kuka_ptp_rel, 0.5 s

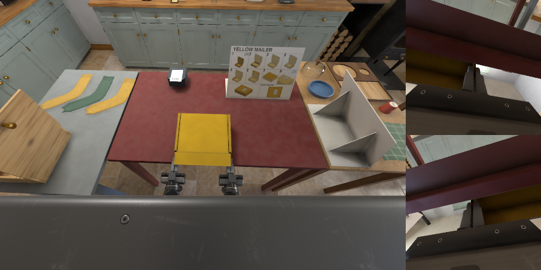R joints -16 2 -42 72 51 31 18, 384 -136 25, 100 -3 6, 3 100 1, 2. L joints -14 6 -47 73 53 28 22, 393 140 25, 100 -3 6, 3 100 -2, 3. Torso joints 876. Base. Head 0 60. Camera 115 0 755, 50 0 -87, 0 -100 0

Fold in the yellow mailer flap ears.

R: PTP_REL {A1 -0.14, A2 0.19, A3 -0.15, A4 0.68, A5 -0.01, A6 -0.30, A7 -0.32}
R: GRIP(3.7)
L: PTP_REL {A1 -0.10, A2 0.28, A3 -0.15, A4 0.52, A5 -0.09, A6 -0.04, A7 -0.22}
L: GRIP(5.1)
